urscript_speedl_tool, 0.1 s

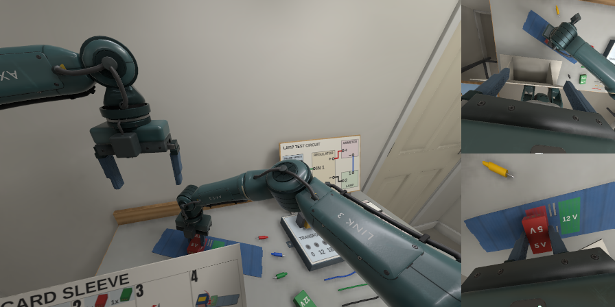R -124 546 350, 0 100 -1, 98 0 -21, 39. L -171 198 258, 0 100 0, 99 0 12, 110. Base. Camera 593, 0 47 88, 100 0 0

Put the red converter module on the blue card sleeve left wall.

speedl(in_tool([0.012, 0.007, 0.089, 0.00, 0.00, 0.00]), a=5) # right
rq_move(185) # right
speedl(in_tool([0.000, 0.000, 0.000, 0.00, 0.00, 0.00]), a=5) # left
rq_move(0) # left
set_base([0.000, 0.000, 0.00])
